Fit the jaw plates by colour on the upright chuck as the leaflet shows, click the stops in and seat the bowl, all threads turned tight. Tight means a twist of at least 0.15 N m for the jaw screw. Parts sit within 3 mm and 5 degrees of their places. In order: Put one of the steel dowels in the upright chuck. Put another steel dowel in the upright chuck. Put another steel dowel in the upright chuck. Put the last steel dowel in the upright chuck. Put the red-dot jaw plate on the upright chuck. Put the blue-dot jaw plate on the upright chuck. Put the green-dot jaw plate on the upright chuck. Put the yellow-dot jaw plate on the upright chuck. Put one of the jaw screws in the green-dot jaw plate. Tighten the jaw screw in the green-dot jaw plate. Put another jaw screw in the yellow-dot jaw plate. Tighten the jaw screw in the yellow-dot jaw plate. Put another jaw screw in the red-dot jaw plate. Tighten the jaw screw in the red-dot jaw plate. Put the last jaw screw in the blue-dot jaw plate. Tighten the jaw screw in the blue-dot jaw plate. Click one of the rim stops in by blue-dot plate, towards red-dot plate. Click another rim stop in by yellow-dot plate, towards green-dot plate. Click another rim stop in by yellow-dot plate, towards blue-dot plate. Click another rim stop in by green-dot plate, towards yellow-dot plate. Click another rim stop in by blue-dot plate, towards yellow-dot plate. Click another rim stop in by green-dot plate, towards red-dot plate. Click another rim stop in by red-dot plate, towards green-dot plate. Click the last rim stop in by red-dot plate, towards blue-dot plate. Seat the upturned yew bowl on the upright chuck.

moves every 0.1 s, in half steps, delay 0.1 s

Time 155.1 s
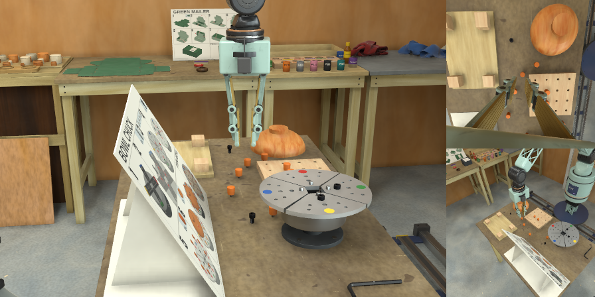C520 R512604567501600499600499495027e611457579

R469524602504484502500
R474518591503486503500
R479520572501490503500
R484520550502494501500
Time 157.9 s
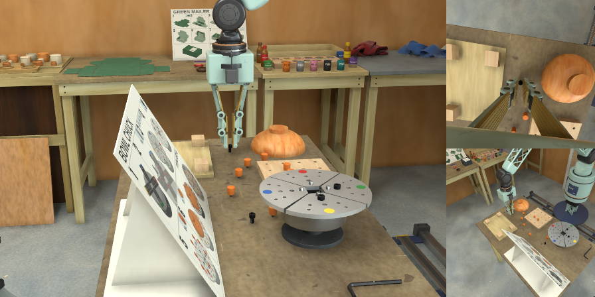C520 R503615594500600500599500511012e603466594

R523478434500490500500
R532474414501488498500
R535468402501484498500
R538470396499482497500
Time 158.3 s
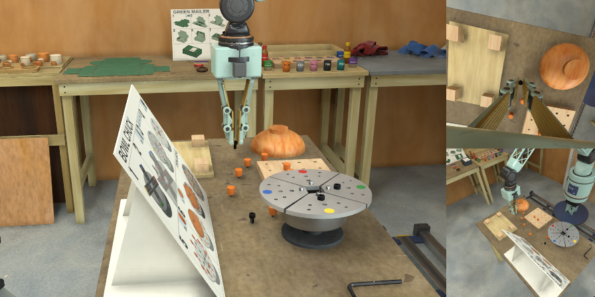C520 R508609582499600500598501518012e607460587

R537468394499480497500
R539468395497480497500
R537468394497478497500
R539468395496478498500
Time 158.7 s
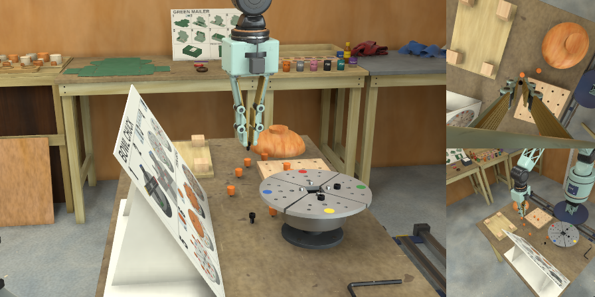C520 R516602561499600501595500531012e614453575

R539470395498478499500
R539468395498478499500
R537468394499478497500
R537470394497478497500
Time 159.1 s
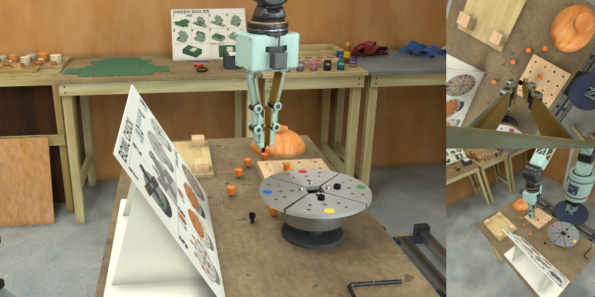C520 R524596539499600501589501546012e621448564

R537468394497478497500
R536468396498478499500
R539470395498480499500
R538470396498482499500
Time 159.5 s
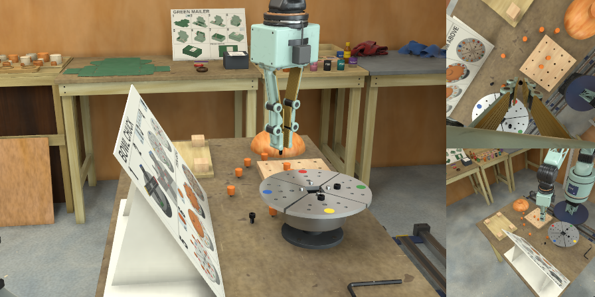C520 R532589518499600501581500559012e628445553

R535474404499484497500
R530482415497486497500
R524502432496488498500
R517526453496490498500
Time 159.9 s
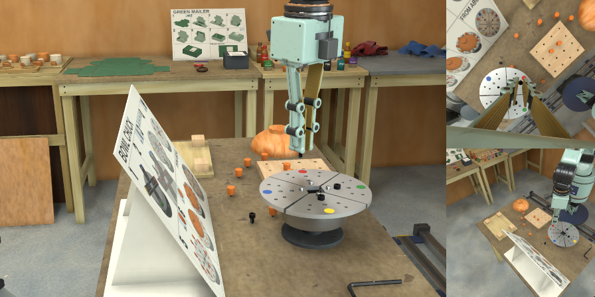C520 R539584498500600501573499568012e633445543

R510540474498494499500
R502538490498496499500
R502524496
hold
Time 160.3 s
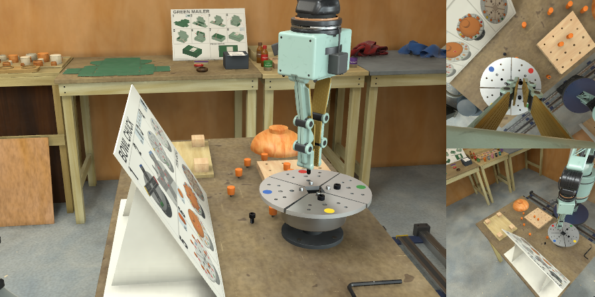C520 R541590491500600501569499572012e632448539

R500502500
hold
hold
hold
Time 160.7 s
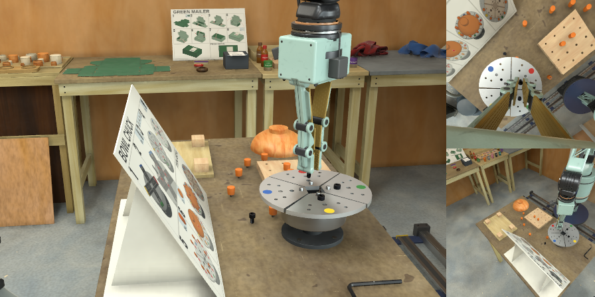C520 R542591491500600500569500572012e632448539

R500504500
R500506500
R500508500
R500508500
R500510500
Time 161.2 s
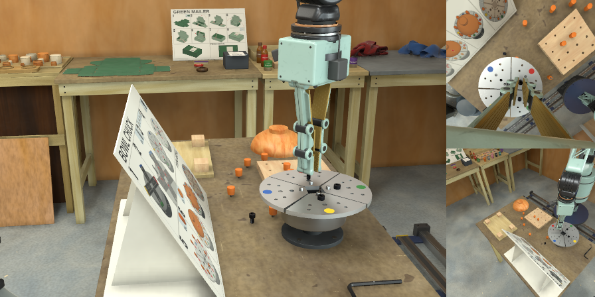C520 R541592491500600500569500572012e631448539

R500510500
R500510500
R501510498
R501510498
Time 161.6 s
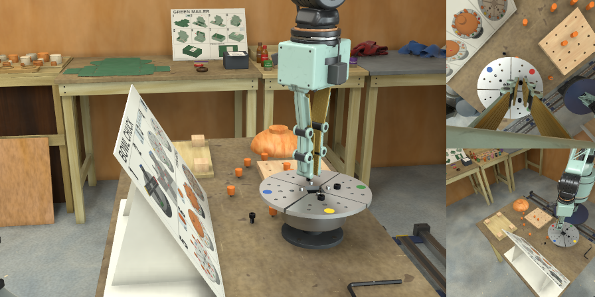C520 R541594491500600500569500572012e631449538

R502508501
R500500500
hold
hold
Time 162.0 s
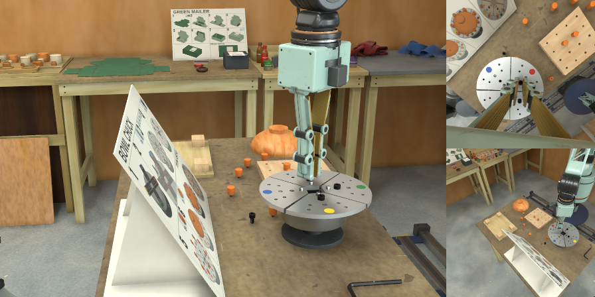C520 R541595491500600500569500572011e630449538

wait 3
R500500500500500500510
R500500500500500500509
hold
hold
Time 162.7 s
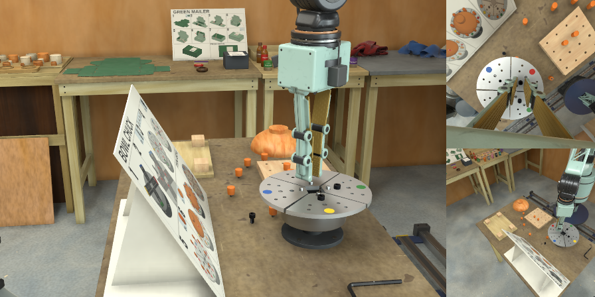C520 R541595491500600500569500572021e630449538

R500498500
R500490500500496500500
R500484500500490500500
R500486500500484500500
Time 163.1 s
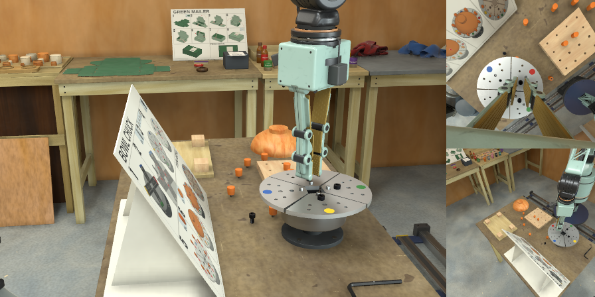C520 R541594491500600500568500573020e631449538

R500496500500480500500
R500506500500480500500
R500512500500484500500
R500512500
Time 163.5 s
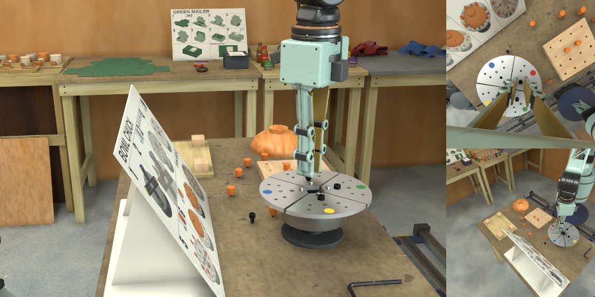C520 R541593491500600500557500582020e631448539

R500508500
R500504500
hold
hold
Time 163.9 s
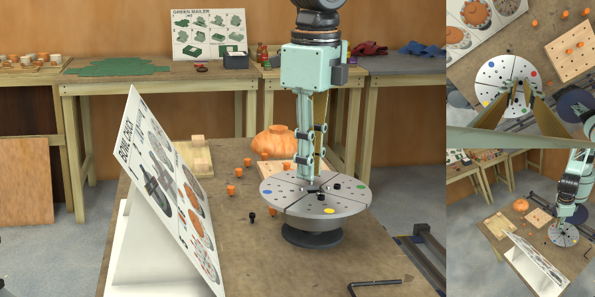C520 R541595491500600500556500583020e630449538

hold
R500500500500500500480
hold
hold
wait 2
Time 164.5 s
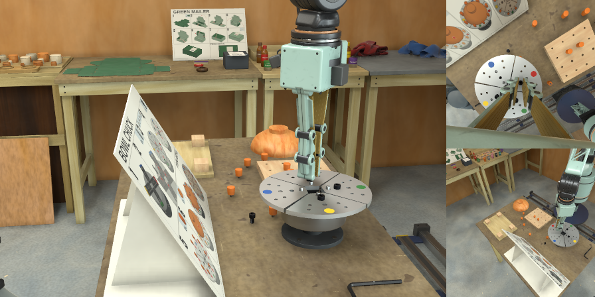C520 R541595491500600500556500583011e630449538

hold
R500500500500510500500
R500500500500540500500
R500500500500570500500
R500500500500584500500
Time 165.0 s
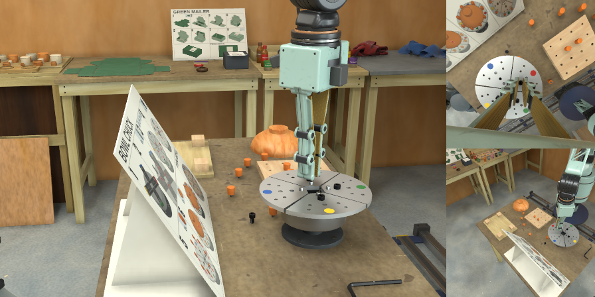C520 R541595491500600500565500576011e630449538

R500500500500586500500
R500500500500586500510
R500500500500566500507
R500500500500532500500
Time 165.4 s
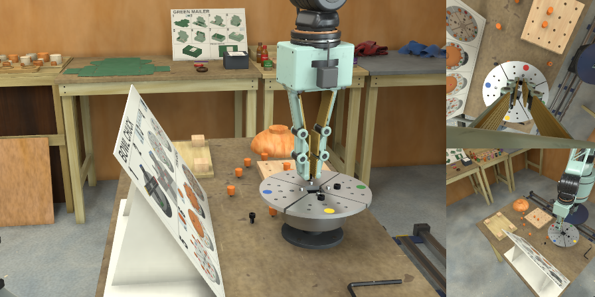C520 R541595491500600500597500524011e630449538

hold
hold
R500502504
R498506514
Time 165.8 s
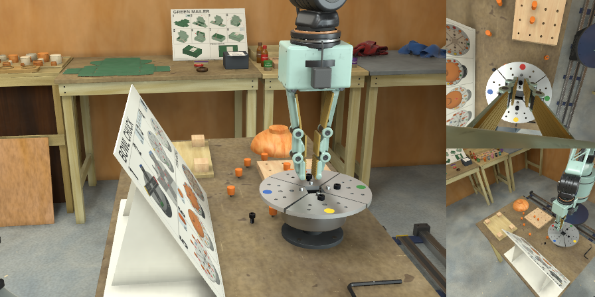C520 R541595491500600500599500510018e630449538

R494508519
R486508516
R487504499
R491502481
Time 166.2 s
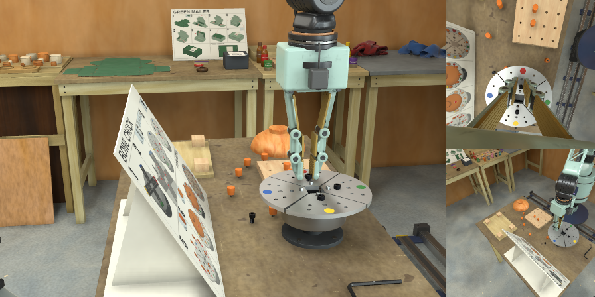C520 R540596494501600500599499511019e629450540

R495502467
R495500463
R504500471
R518498484
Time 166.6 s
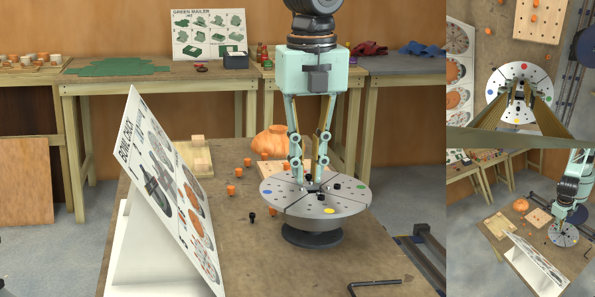C520 R541597489502600501599498511020e628452537

R522498505
R512498523
R504500535
R504500539
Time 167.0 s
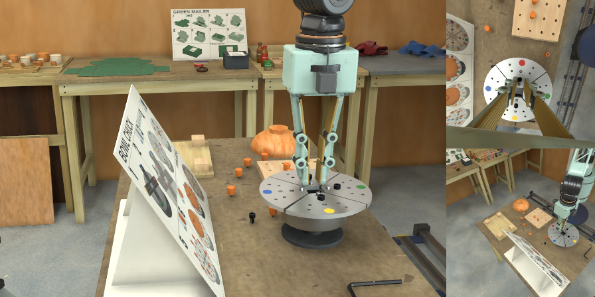C520 R543597489499600500599501511020e631449537

R496500529
R481498513
R479498493
R488500477
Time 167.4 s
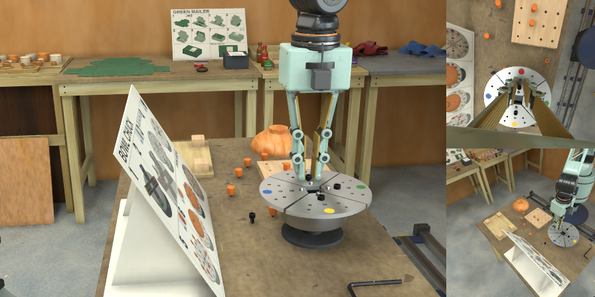C520 R541596494500600499599501511018e630449540

R496500465
R495500463
R504500471
R518500484
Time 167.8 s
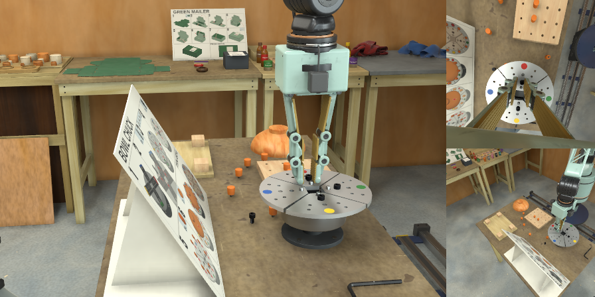C520 R541597489502600501599498511020e628452537

R522498505
R514498524
R504498535
R504500539
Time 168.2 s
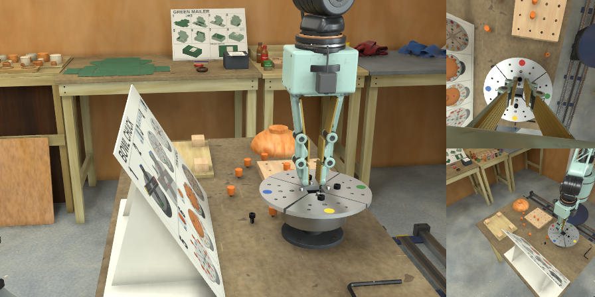C520 R543597489499600500599501511020e631449537

R504500530
hold
hold
hold
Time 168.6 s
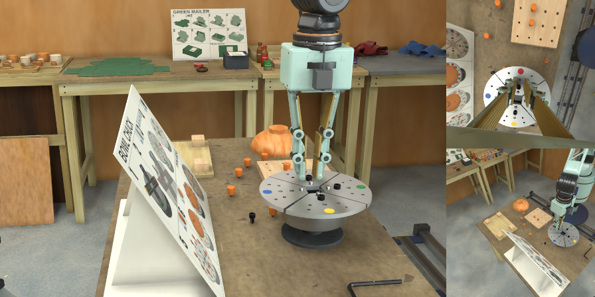C520 R542597494499600499599501510020e631448540

R491500500
R479500497
R481500485
R493500473
